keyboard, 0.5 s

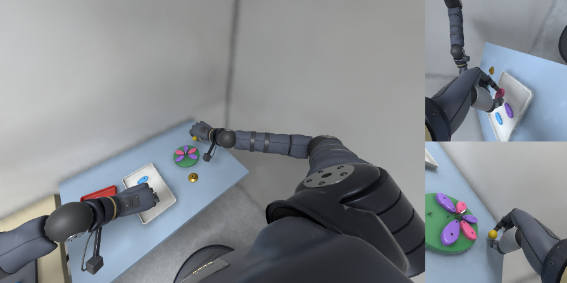R -83 551 507, -26 86 44, -78 -46 43, 9, tips 16 30 124, 15 64 125, 6 45 63, -10 43 56, -22 42 51. L -216 522 190, -15 88 44, -95 0 -32, 9, tips 15 -30 125, 15 -64 126, 7 -44 67, -10 -41 60, -21 -40 54. Base. Camera 587, 0 75 66, 100 0 0

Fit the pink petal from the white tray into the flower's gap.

R> x9 L> d54 r7 w100 e5 x9
